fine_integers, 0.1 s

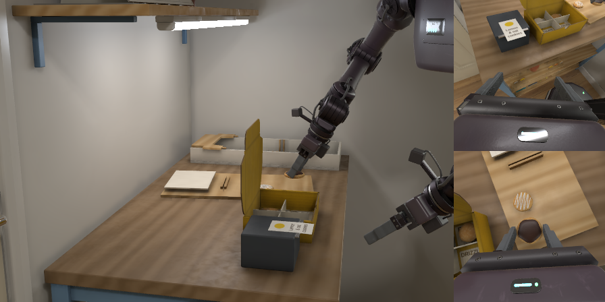R 349 -317 77, 34 -36 -87, -73 -69 0, 56. L 445 205 98, 32 -68 -65, -91 -41 -2, 110. Base. Camera 1147 1045 509, -38 -89 -23, -92 40 0
34883,-31677,7714,26191,-11251,7006,5624,44521,20541,9825,21084,-13738,9819,11000,0,0,0

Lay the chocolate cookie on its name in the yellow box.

37716,-26692,8713,26669,-10493,7062,5299,44481,20556,9827,21074,-13744,9839,11000,-1,2,-1
